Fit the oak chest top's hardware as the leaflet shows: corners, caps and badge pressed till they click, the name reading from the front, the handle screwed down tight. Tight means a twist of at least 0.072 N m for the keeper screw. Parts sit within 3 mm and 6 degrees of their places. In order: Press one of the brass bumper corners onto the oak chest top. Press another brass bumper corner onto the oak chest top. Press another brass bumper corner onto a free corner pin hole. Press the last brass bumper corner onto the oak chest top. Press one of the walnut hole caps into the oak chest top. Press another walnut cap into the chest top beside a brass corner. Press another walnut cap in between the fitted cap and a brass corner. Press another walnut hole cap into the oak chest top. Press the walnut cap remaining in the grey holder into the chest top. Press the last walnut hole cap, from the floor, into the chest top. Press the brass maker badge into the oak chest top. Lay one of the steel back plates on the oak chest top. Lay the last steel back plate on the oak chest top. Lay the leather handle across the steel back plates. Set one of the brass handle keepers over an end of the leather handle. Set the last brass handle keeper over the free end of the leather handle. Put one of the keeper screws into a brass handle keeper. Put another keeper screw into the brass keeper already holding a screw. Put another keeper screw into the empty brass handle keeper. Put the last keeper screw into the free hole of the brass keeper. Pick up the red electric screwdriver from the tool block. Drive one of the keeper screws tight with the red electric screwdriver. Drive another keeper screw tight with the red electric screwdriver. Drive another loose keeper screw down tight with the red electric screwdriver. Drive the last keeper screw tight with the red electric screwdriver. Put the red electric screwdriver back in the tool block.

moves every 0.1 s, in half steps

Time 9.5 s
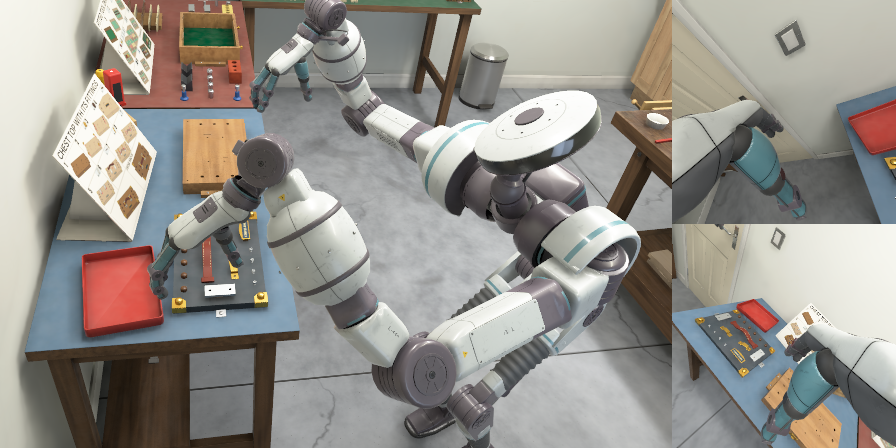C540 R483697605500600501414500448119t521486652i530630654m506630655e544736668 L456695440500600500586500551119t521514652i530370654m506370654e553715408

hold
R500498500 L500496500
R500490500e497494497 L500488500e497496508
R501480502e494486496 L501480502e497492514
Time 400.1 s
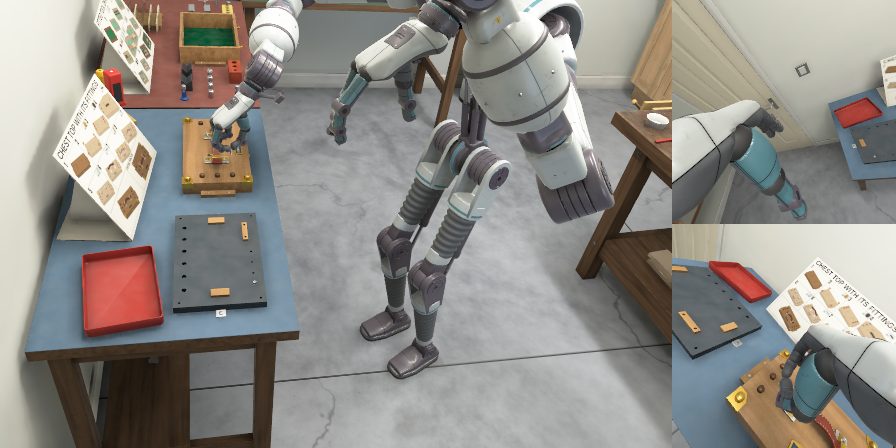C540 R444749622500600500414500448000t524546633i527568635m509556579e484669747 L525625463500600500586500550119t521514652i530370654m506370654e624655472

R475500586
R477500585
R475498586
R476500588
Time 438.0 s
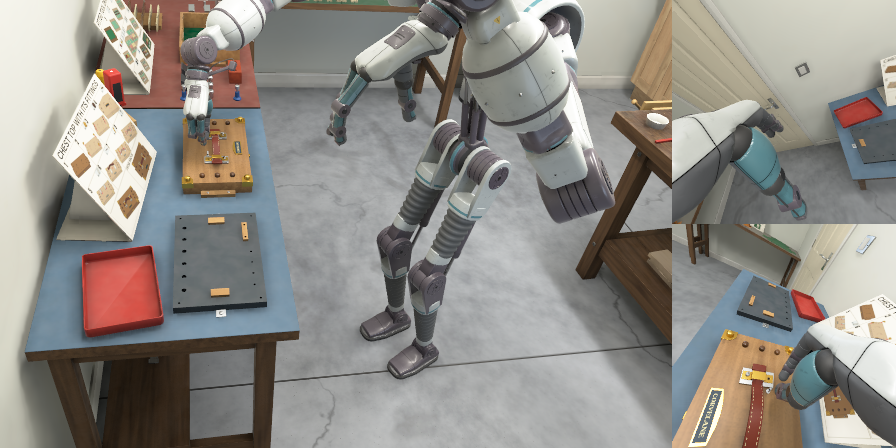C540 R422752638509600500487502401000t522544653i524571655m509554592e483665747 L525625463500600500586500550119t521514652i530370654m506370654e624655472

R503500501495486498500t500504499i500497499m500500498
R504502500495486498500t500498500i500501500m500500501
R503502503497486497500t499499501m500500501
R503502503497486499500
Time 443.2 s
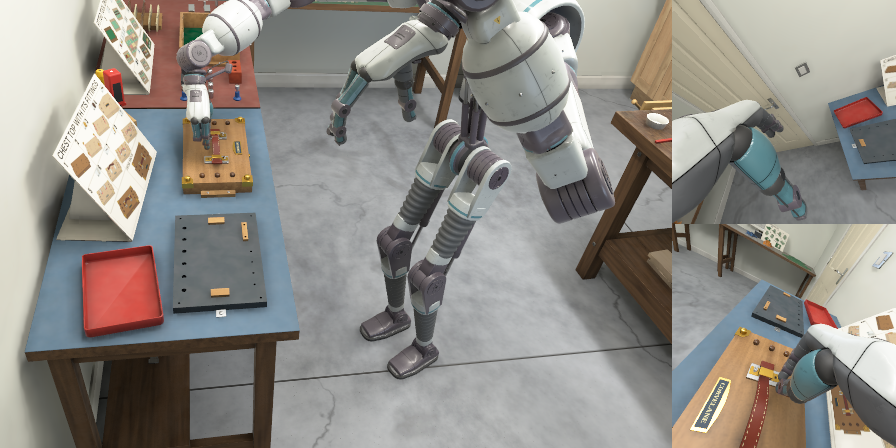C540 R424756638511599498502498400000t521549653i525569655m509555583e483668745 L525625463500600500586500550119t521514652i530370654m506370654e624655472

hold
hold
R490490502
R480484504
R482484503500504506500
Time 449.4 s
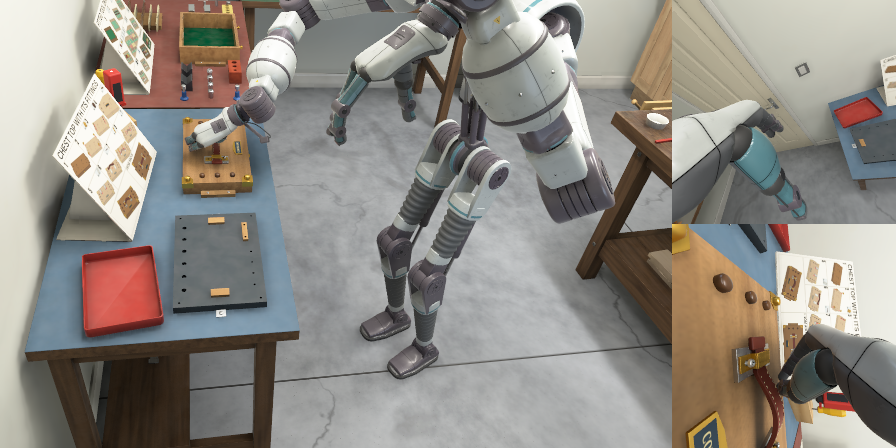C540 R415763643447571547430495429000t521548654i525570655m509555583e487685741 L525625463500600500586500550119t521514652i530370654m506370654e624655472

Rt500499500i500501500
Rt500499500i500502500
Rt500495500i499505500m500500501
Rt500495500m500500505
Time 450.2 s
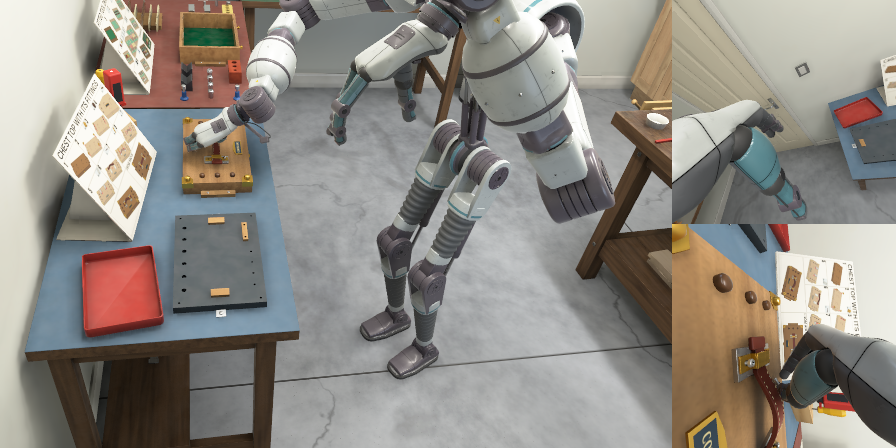C540 R415763643447571547430495429002t521542653i524575655m509554588e487685741 L525625463500600500586500550119t521514652i530370654m506370654e624655472

Rm500500503
Rm500500503
hold
Rm500500502
R500496500
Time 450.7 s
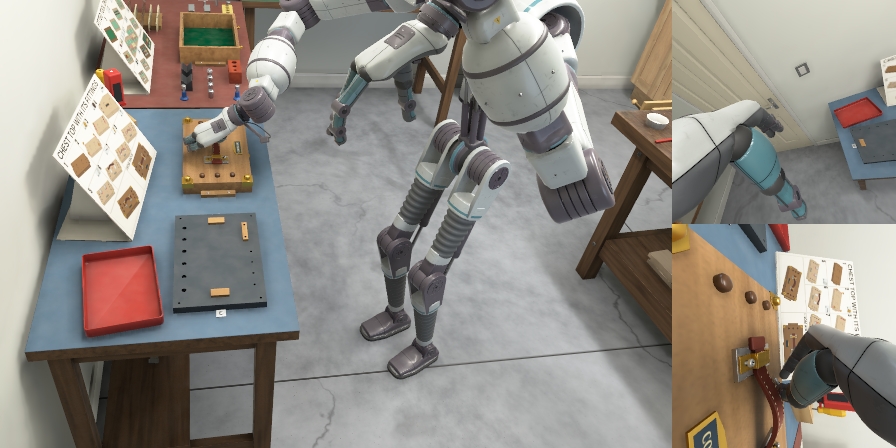C540 R415763643447571547430495429002t521542653i524575655m509554592e487685741 L525625463500600500586500550119t521514652i530370654m506370654e624655472

R500486500
R500476500
R500468500
R500456500
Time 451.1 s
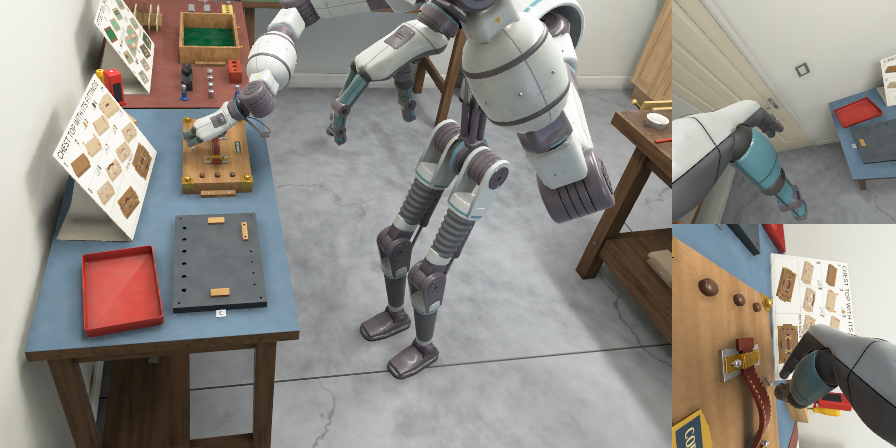C540 R415759643447570547430495429002t521542653i524575655m509554592e487683742 L525625463500600500586500550119t521514652i530370654m506370654e624655472

R500440500
R500438500
R500450500
R500472500
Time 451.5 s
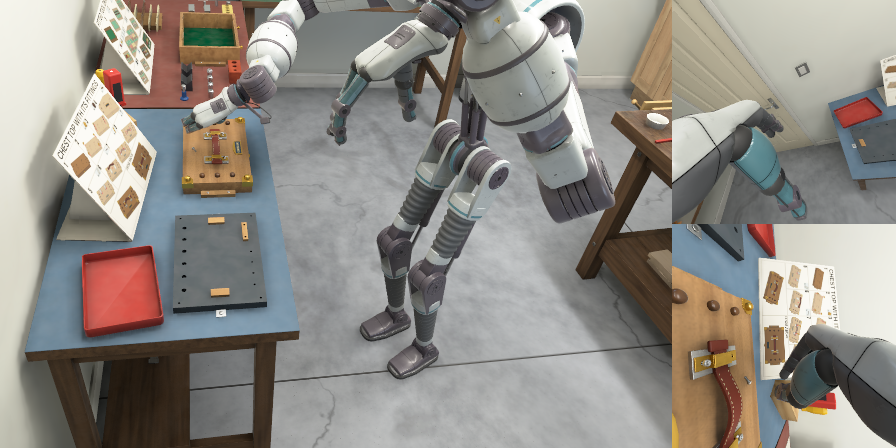C540 R415746643447571547430495429002t521542653i524575655m509554592e487679744 L525625463500600500586500550119t521514652i530370654m506370654e624655472

R500488500
R500498500
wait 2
Rt500498500i500502500
Rt500486502i499516502
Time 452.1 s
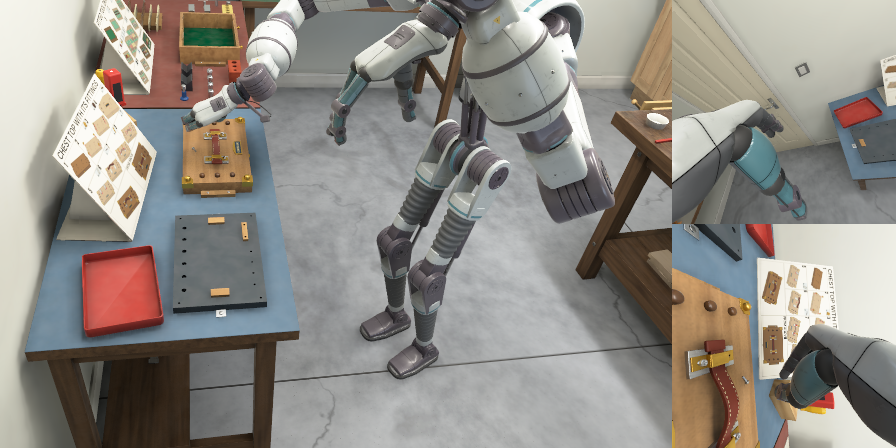C540 R415745643447571547430495429002t521542653i524575655m509554592e487678744 L525625463500600500586500550119t521514652i530370654m506370654e624655472

Rt500467503i498535502
Rt500453500i498546499
Rt501461497i499536496
Rt501474495i500521495
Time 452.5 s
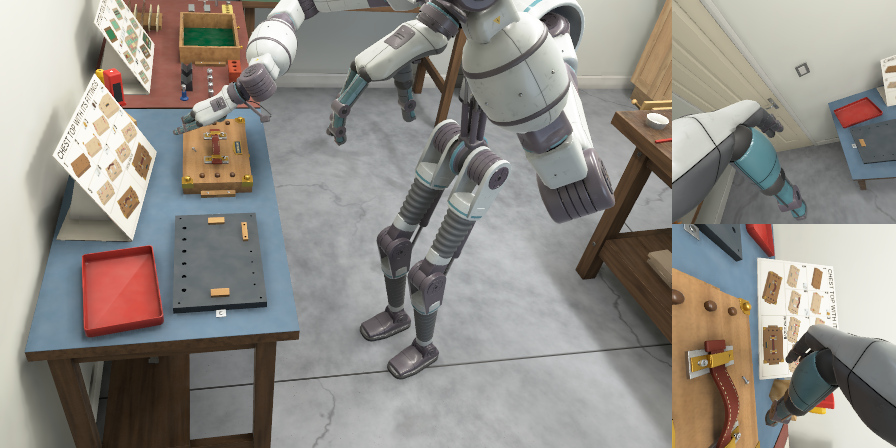C540 R415746643447571547430495429060t521504656i521616656m509554592e487678744 L525625463500600500586500550119t521514652i530370654m506370654e624655472

Rt500488497
hold
hold
hold
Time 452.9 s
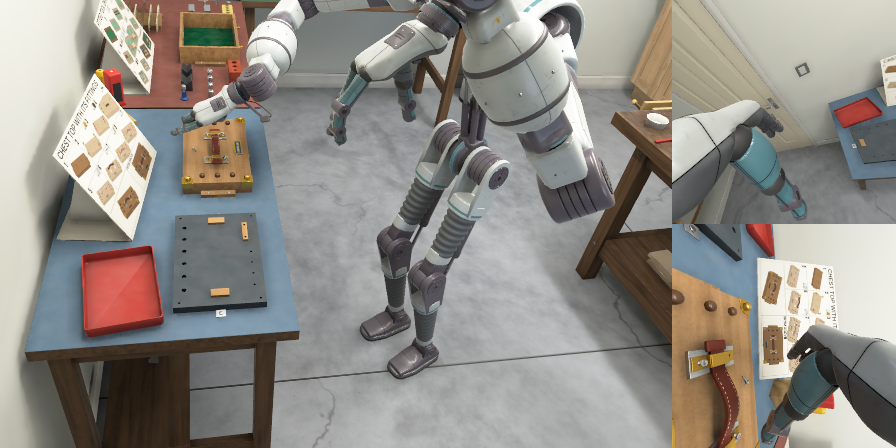C540 R415746643447571547430495429083t521486652i522625654m509554592e487678744 L525625463500600500586500550119t521514652i530370654m506370654e624655472

R498500501496500495500t500505501i500498500e498488505
R497500503490500491500t500509501i499495500
R495500504483500485500t500511501i500493500
R495504504478500479500t500511500i500494499
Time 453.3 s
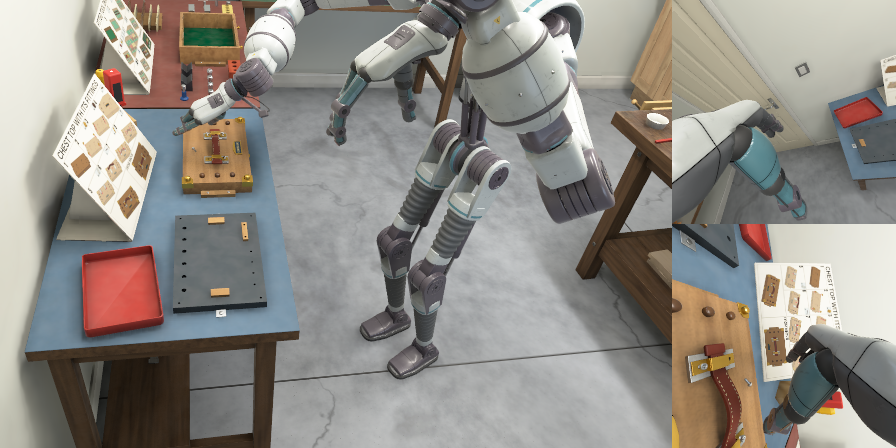C540 R415746643453578541429494429069t521497653i521617656m509554592e487676746 L525625463500600500586500550119t521514652i530370654m506370654e624655472

R492500508474500474500t500511500i500494498
R492502508471500473500t500511500i500494499
R492502508471502471500t500510500i500492500
R492504506471500471500t500510495i500490496
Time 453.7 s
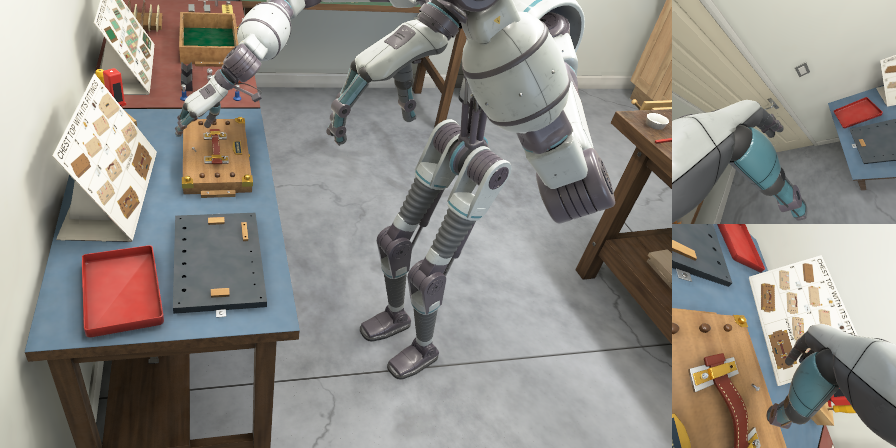C540 R414747644468591526428495431053t521508653i521609655m509554592e489671752 L525625463500600500586500550119t521514652i530370654m506370654e624655472

R490504506471500471500t502511488i501489491
R492504508471500471500t502510484i502490485
R492504508471502471500i503491485
R490506508471502473500t501506491i502491490
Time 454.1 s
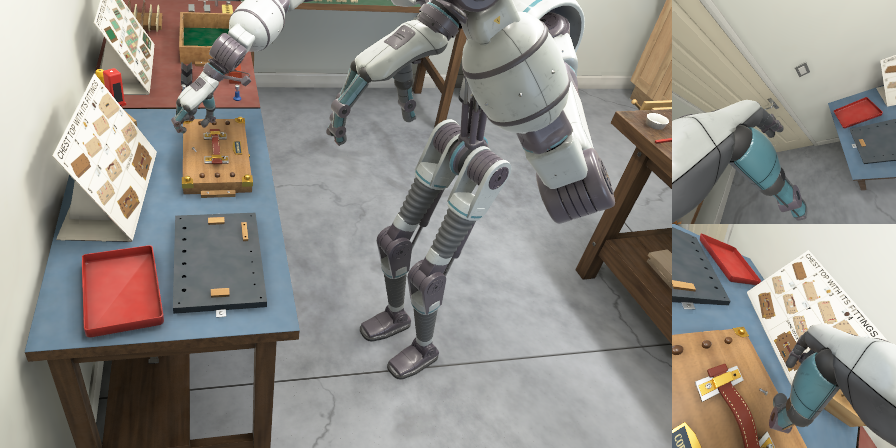C540 R413749644490599505426496433031t524522637i524592638m509554592e491667756 L525625463500600500586500550119t521514652i530370654m506370654e624655472

R492508508471502473500t501508495i502491495
R492508508471502473500t500510497i501490499
R492506508471500471500t500509499i501490500e500490504
R492508508471500471500i501495500e498496501
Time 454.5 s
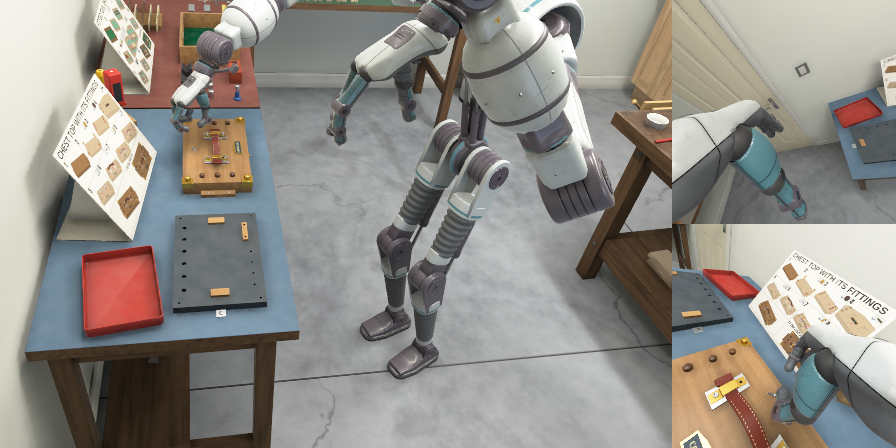C540 R413750645511598484425497434015t524532633i526581635m509554592e492665758 L525625463500600500586500550119t521514652i530370654m506370654e624655472

R492510508471502473500t500505500i500495500
R492512506471502473500t500506500i500497500
R493510505471502473500t500497499i500497499
R494514507471502473500t500497500i500499500
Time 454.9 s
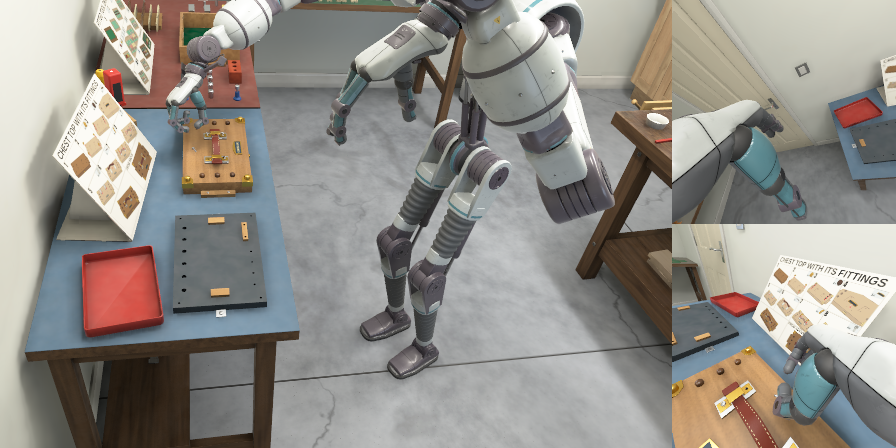C540 R412752646529589465424499435010t524535633i526577635m509554592e492668757 L525625463500600500586500550119t521514652i530370654m506370654e624655472

R494528507476502478500t500500499
R495544504482500484500t500503500
R498546501t500505500
R500538500t500501500i500499499
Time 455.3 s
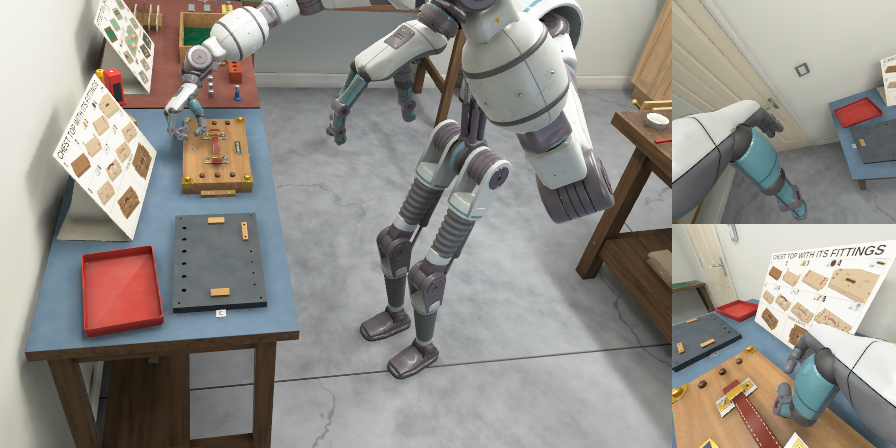C540 R411759646537582456424500435009t524537633i526577635m509554592e493677753 L525625463500600500586500550119t521514652i530370654m506370654e624655472

R500522500t500501499i500497499m500500497
Rt500501500i500501500m500500501
Rt500501500i500499500m499500500
Rt500501501i500502501m500500502
R500502500
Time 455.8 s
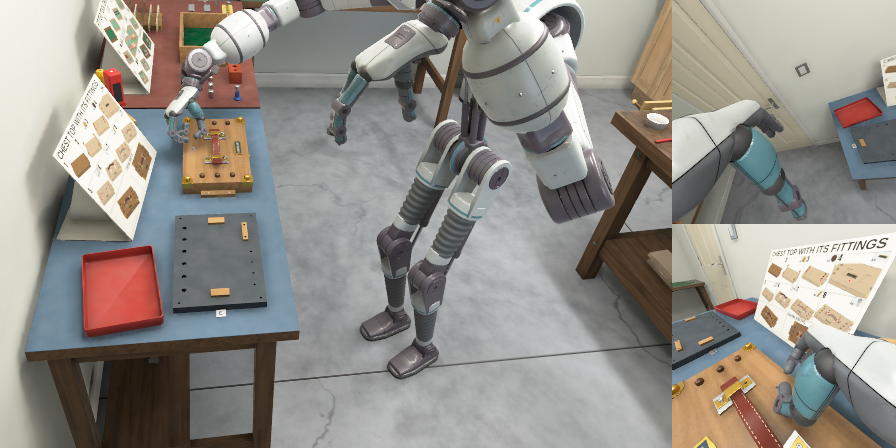C540 R411762646537582456424499435007t524538633i526576635m508554592e493679753 L525625463500600500586500550119t521514652i530370654m506370654e624655472

R500514500500502500500i500501500
R500524500
R502526499499502498500
R500520500e497504493
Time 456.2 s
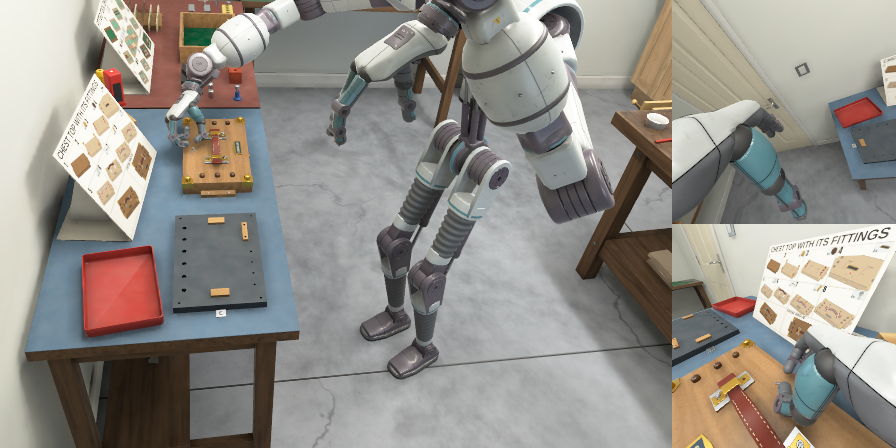C540 R412766646537582455423500436007t524539633i527577635m509554593e493681752 L525625463500600500586500550119t521514652i530370654m506370654e624655472

R500516500
R499510498
R502510499
hold
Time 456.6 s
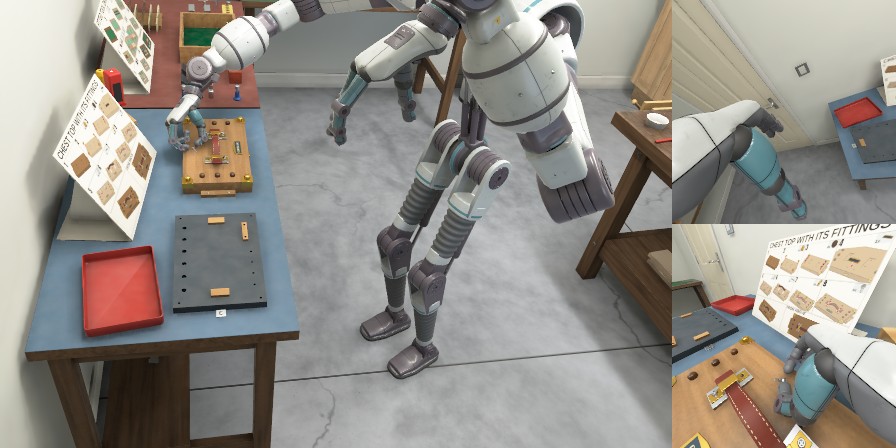C540 R412768646537581455423500436007t524539633i526577635m509554593e493682750 L525625463500600500586500550119t521514652i530370654m506370654e624655472

hold
Rt500502500i500499500
Rt500505500i500495500
hold
Rt500504500i501495500
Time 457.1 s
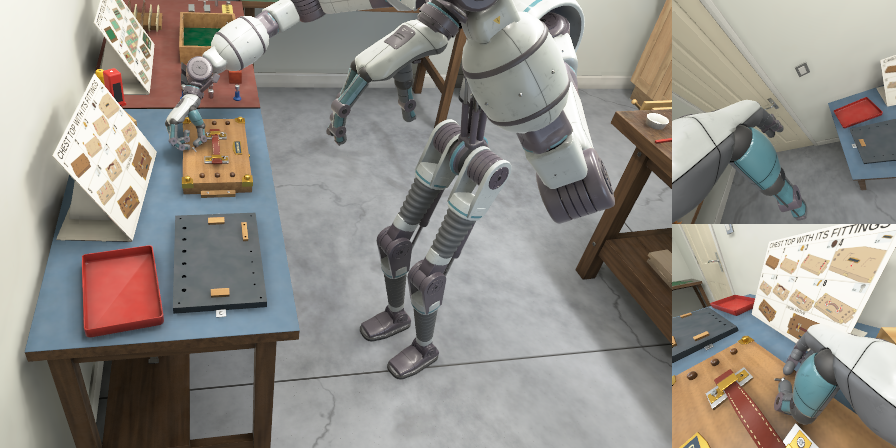C540 R412768646537581455423500436001t524543633i527574635m509554593e493682750 L525625463500600500586500550119t521514652i530370654m506370654e624655472

Rt500503500i501495500
Rt500503500i501495500
Rt500503500i500495500
Rt500504500i500496500
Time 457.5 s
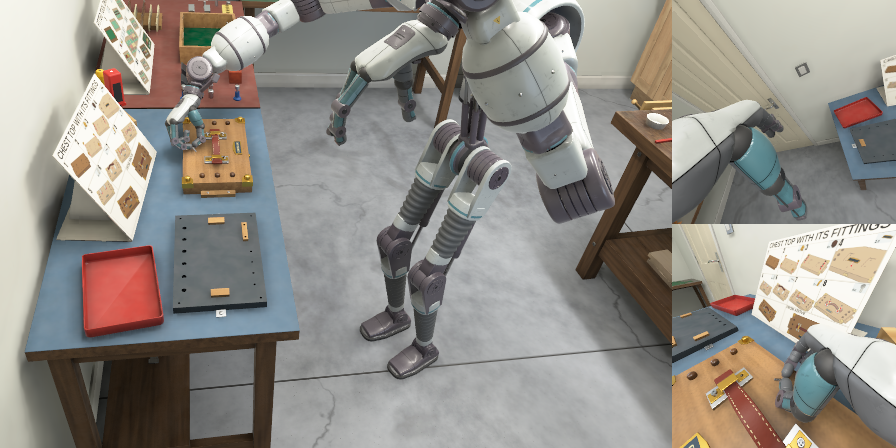C540 R412768646537581455423500436000t524546634i528568636m509554593e493682750 L525625463500600500586500550119t521514652i530370654m506370654e624655472

R500498500t500500499i500499499
R500494500t501502498i501498498m500500498
R500488500t501504497i501496497m500499496
R500486500t501505497
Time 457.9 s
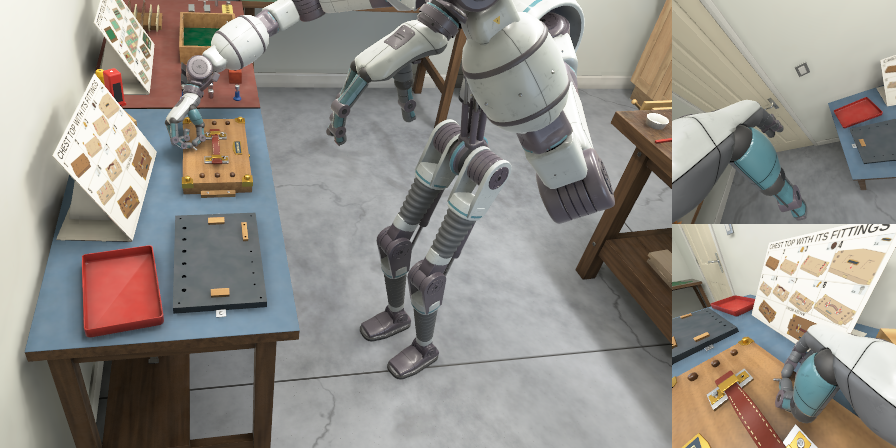C540 R411767646537582455423500437000t524545633i528568635m509554591e493681751 L525625463500600500586500550119t521514652i530370654m506370654e624655472

R500488500t501506497i501495498m500500496
R502492499m500500496
Rm500500496
R500500500m500500496
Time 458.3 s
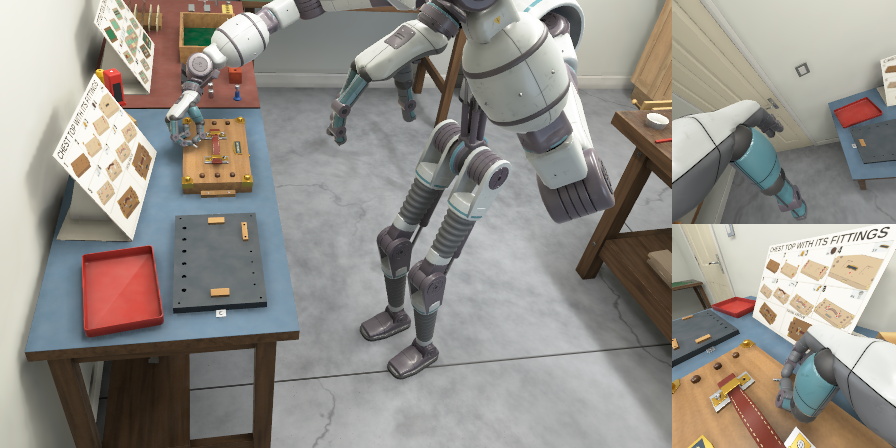C540 R412765646537582455423500436000t524546633i528568636m509554586e493680752 L525625463500600500586500550119t521514652i530370654m506370654e624655472

hold
R500498500m500500496
R500484500
R499466498503500501500m500500497
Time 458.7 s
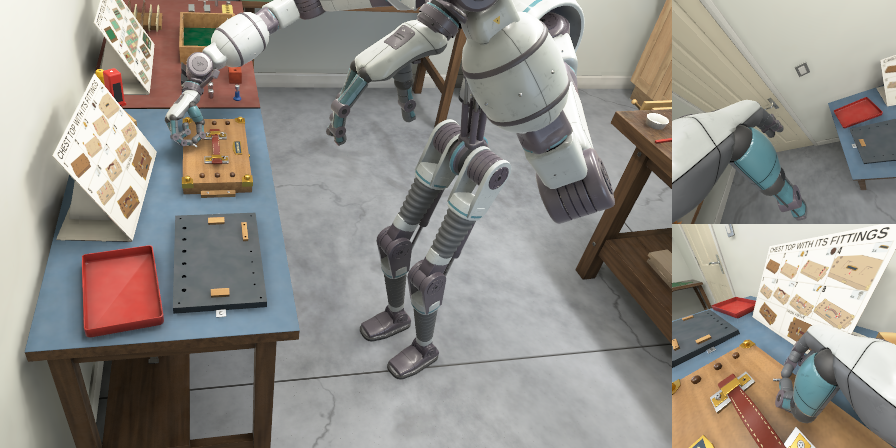C540 R412764646537581455423500436000t524546633i528568636m509554581e493679752 L525625463500600500586500550119t521514652i530370654m506370654e624655472

R506448493504500505500m500501498
R514442488508500508500
R515458485517498515500m500502498
R514478486524496522500
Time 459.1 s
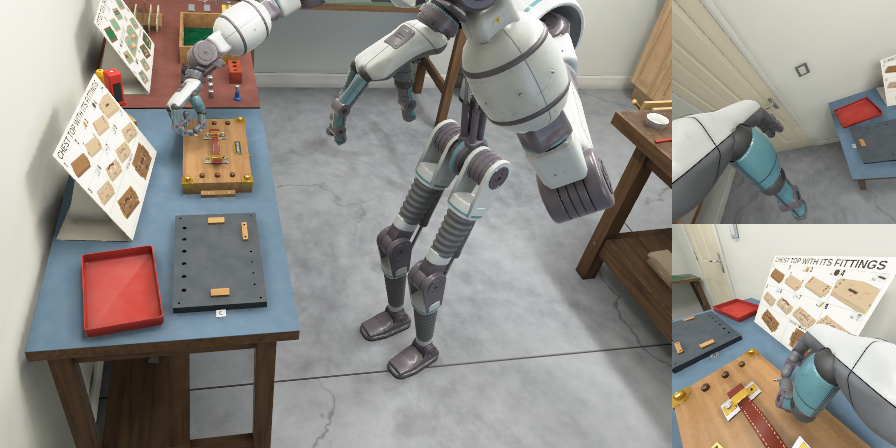C540 R413754644531587461423499436000t524546633i528568636m509555579e492671756 L525625463500600500586500550119t521514652i530370654m506370654e624655472

R512492486528496525500
R512494486528498525500
R512494486528498525500
R514494486529496527500
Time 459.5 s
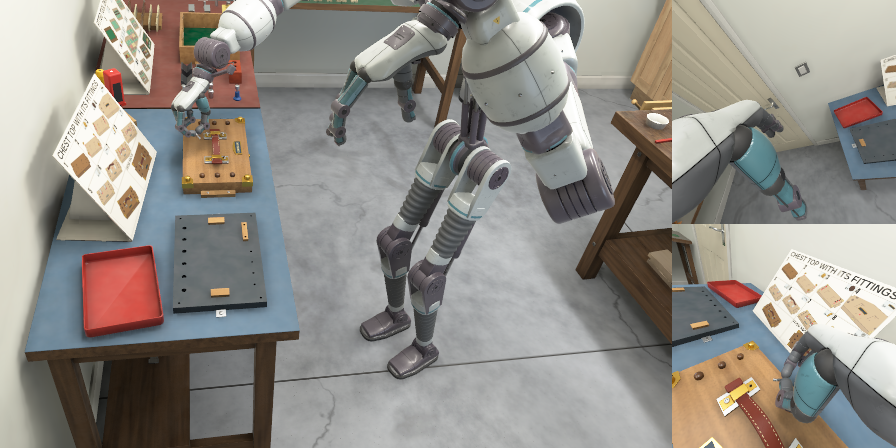C540 R415753642515597480424498434000t524546633i528568636m509556578e491665756 L525625463500600500586500550119t521514652i530370654m506370654e624655472

R515496485530496526500
R516498482530498526500
R516500482529498527500
R516500482529498527500
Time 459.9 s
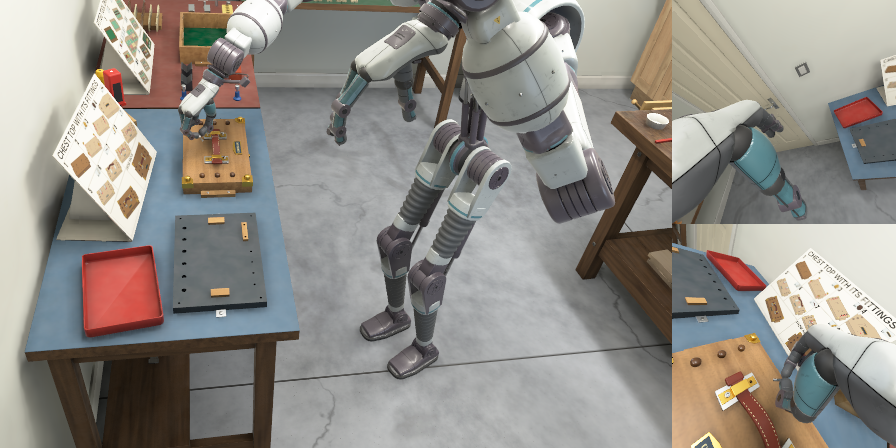C540 R418753640499600498426498433000t524546633i528568636m509556578e489667754 L525625463500600500586500550119t521514652i530370654m506370654e624655472

R516502482529498527500
R516502482530496526500e484518472
R516504482530496526500e482520466
R516502482530498526500
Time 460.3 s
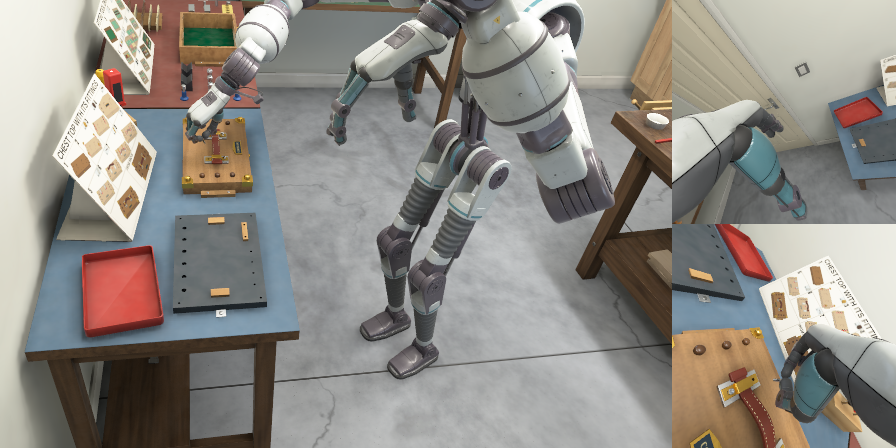C540 R420753637477595521428498431000t524546633i528568636m509556578e487671749 L525625463500600500586500550119t521514652i530370654m506370654e624655472

R517504484530498526500
R515504485530498526500
R514508488530498526500
R512512488530498524500
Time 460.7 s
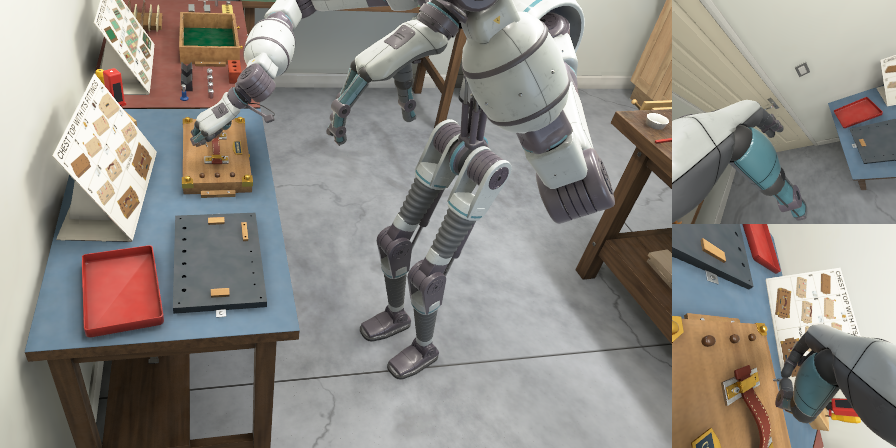C540 R423753635462585537429498429000t524546633i528568636m509556578e484677741 L525625463500600500586500550119t521514652i530370654m506370654e624655472

R514520488526498522500
R516528487520498518500
R511534491513498510500
R505532496e498514484
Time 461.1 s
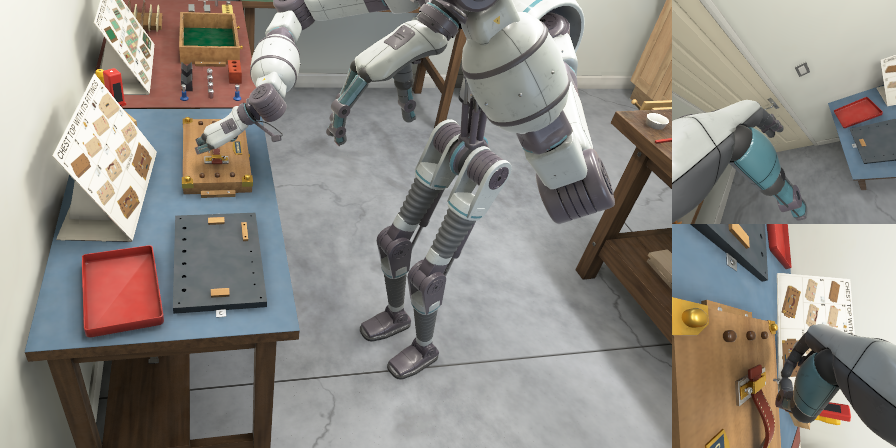C540 R425757632449571549430500428000t524546633i528568636m509556578e483684734 L525625463500600500586500550119t521514652i530370654m506370654e624655472

R500520500
hold
hold
hold
R500502500501498502500
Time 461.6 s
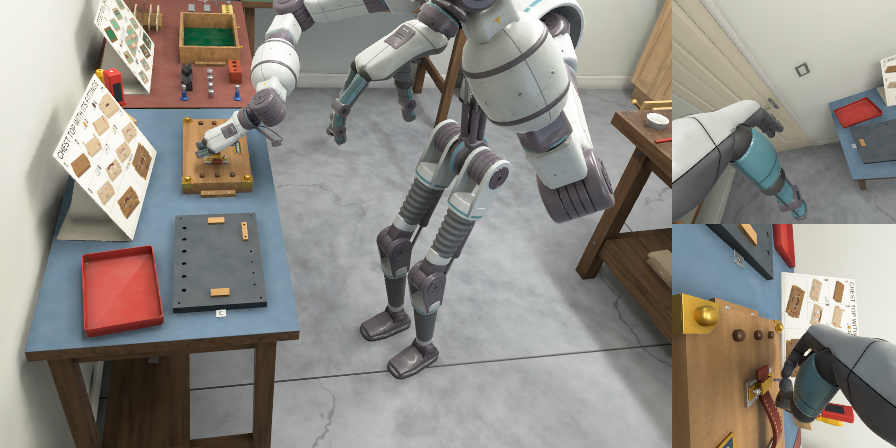C540 R425760632449571549431500428000t524546633i528568636m509556578e482685733 L525625463500600500586500550119t521514652i530370654m506370654e624655472

R500502500501496502500
R500504500501494502500
R500502500501494502500
R501502502501494502500
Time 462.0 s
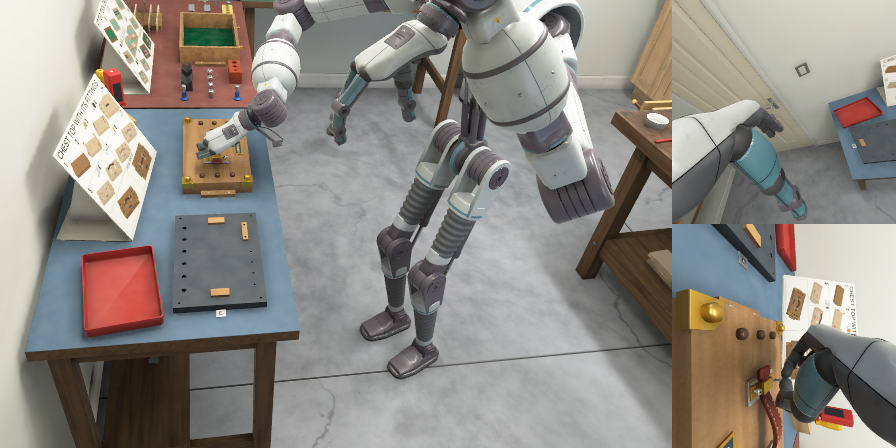C540 R425760632446570548433500426000t524546633i528568636m509556578e483685734 L525625463500600500586500550119t521514652i530370654m506370654e624655472

R500502500499494503500
R500502500499494503500
R500502500501496502500
R498502501501496502500
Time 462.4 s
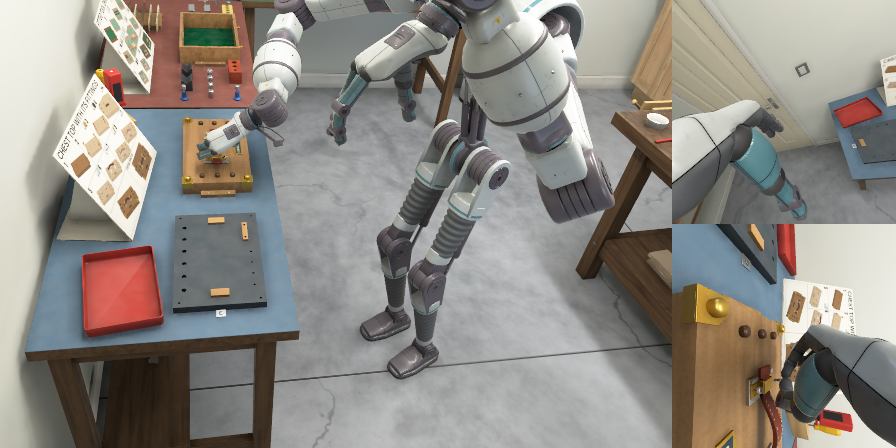C540 R425760632443569546436499423000t524546633i528568636m509556578e483684735 L525625463500600500586500550119t521514652i530370654m506370654e624655472

R500504500501494502500
R501504502501494502500
R500502500501494502500
R500502500501494502500
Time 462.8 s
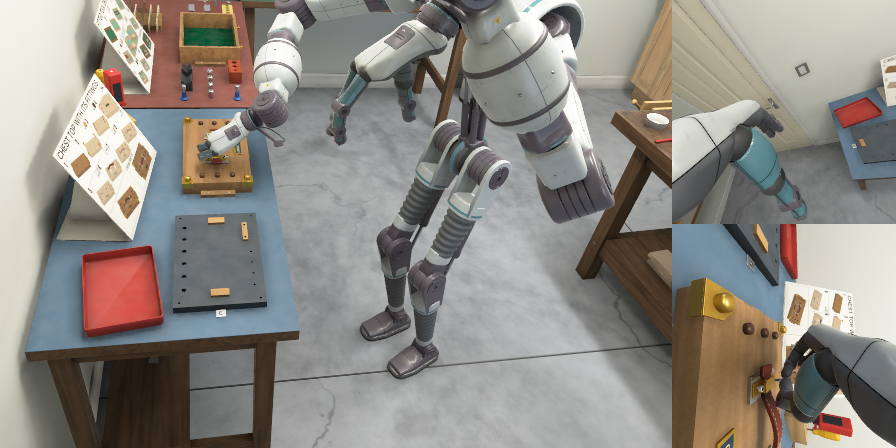C540 R425761632441568544439498421000t524546633i528568636m509556578e484684736 L525625463500600500586500550119t521514652i530370654m506370654e624655472

R500502500499496503500
hold
R500500500500498500500
hold
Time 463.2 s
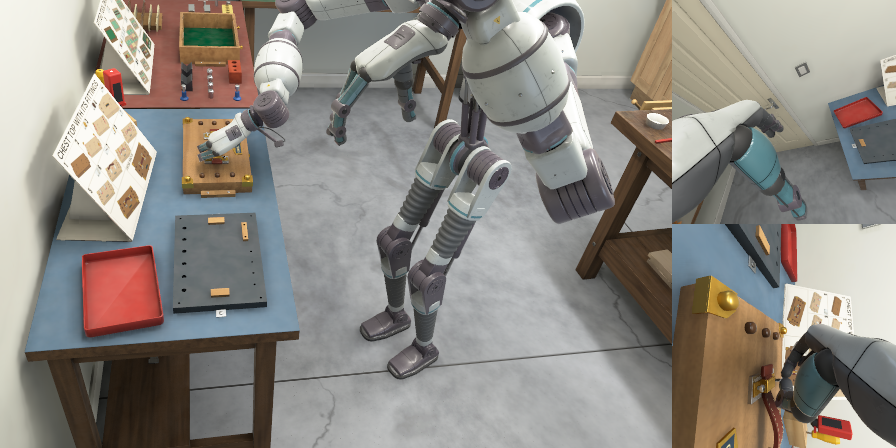C540 R425761632439567542441497419000t524546633i528568636m509556578e484684737 L525625463500600500586500550119t521514652i530370654m506370654e624655472

hold
hold
R500504500
R500506500
R500508500
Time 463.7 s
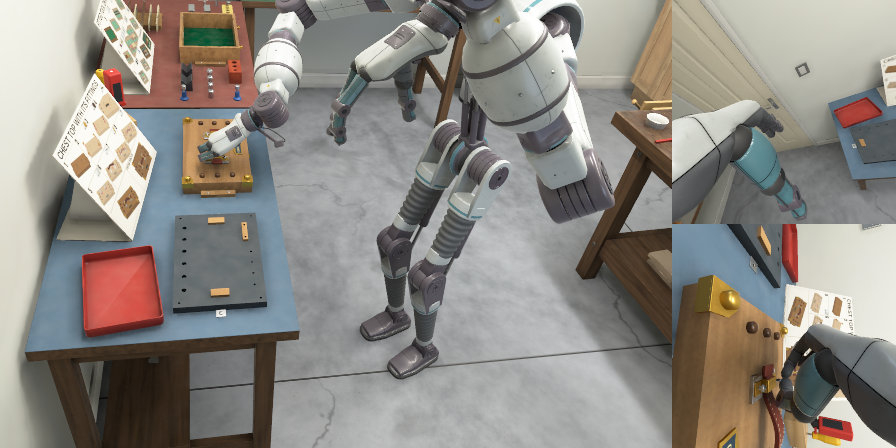C540 R425762632439567542442498419000t524546633i528568636m509556578e484684737 L525625463500600500586500550119t521514652i530370654m506370654e624655472

R500508500
hold
Rt502505498i500494496
hold
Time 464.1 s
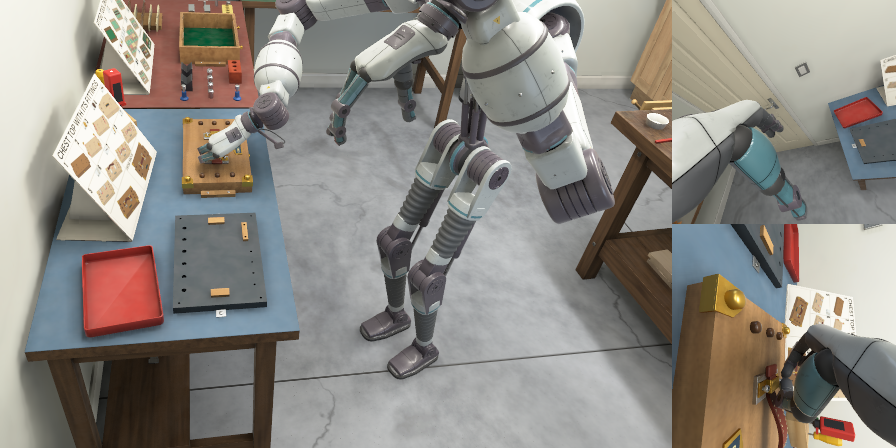C540 R425763632439567542442498419000t524546633i528568635m509556578e484684737 L525625463500600500586500550119t521514652i530370654m506370654e624655472

hold
Rt501503499i501497499
Rt499500500i500500501
Ri500501501
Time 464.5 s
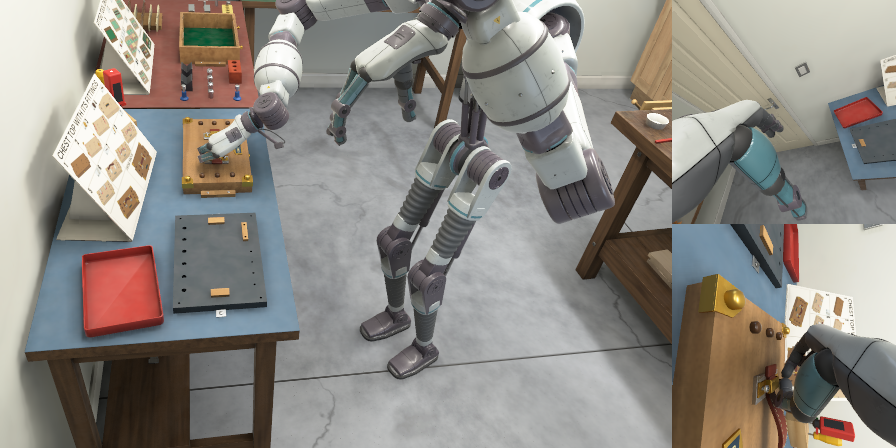C540 R425763632439567542442498419000t524545634i528567635m509556578e484684737 L525625463500600500586500550119t521514652i530370654m506370654e624655472

Rt500499500i500502500
Rt500497500i499504500m500499502
Rt500494500i499507500m500499507
Ri499507500
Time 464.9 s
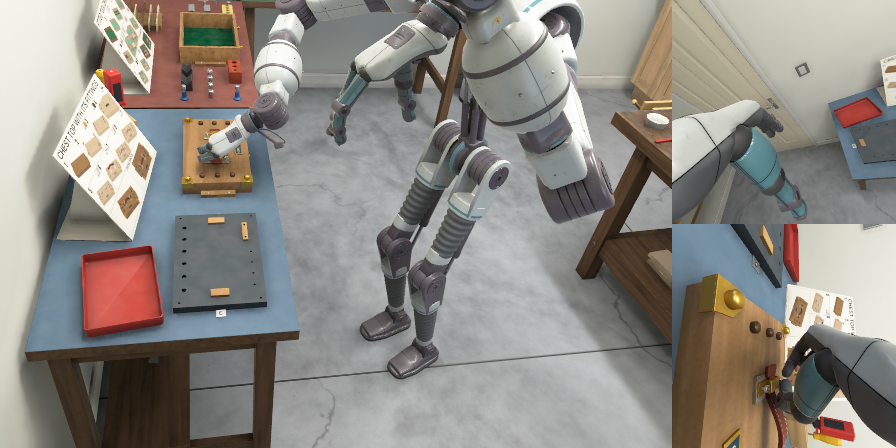C540 R425763632439567542442498419000t524543634i527571636m509555581e484684737 L525625463500600500586500550119t521514652i530370654m506370654e624655472

Rt500498500m500500507
Rm500500507
Rm500500506
Rm500499505
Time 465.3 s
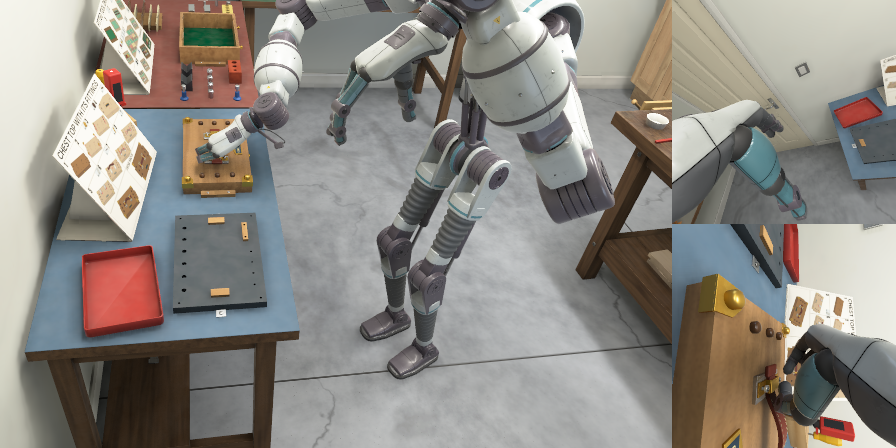C540 R425763632439567542442498419005t524540634i526576636m509555590e484684737 L525625463500600500586500550119t521514652i530370654m506370654e624655472

hold
R500496500
R500488500
R500478500
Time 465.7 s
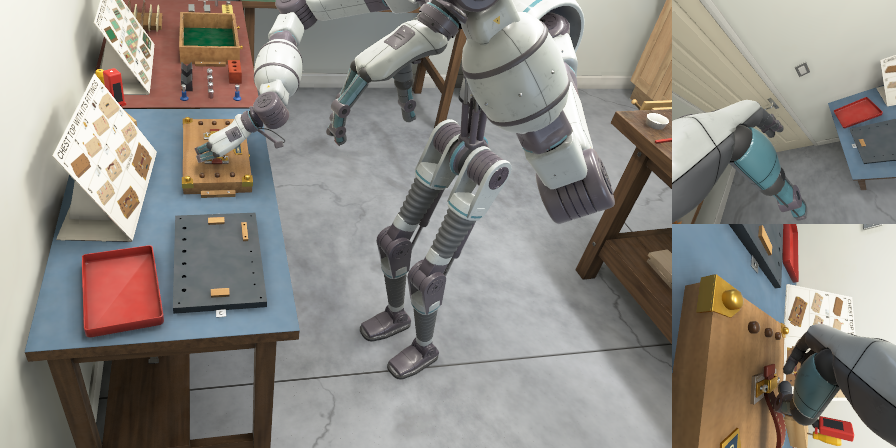C540 R425762632439567542442498419004t524540634i526576636m509554592e484684737 L525625463500600500586500550119t521514652i530370654m506370654e624655472

R500472500
R500462500e493480505
R501450502e492474508
R500448500e495476509
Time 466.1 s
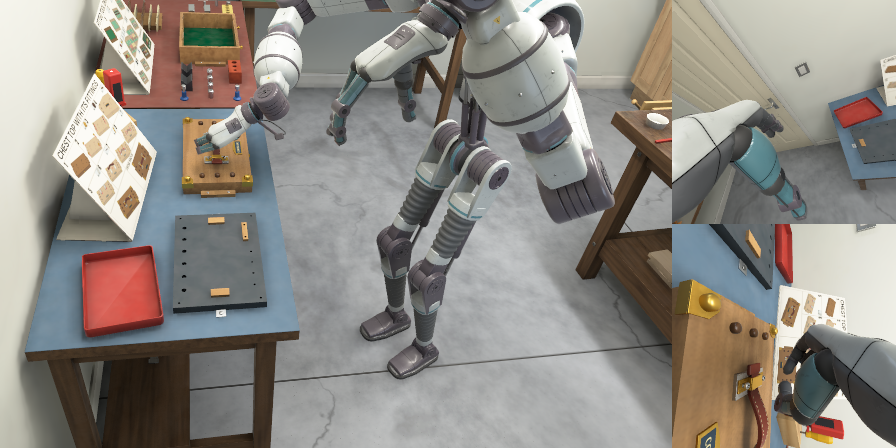C540 R425754632439567542442497419004t524540634i526576636m509554593e483680738 L525625463500600500586500550119t521514652i530370654m506370654e624655472

R500462500
R498476501
hold
hold
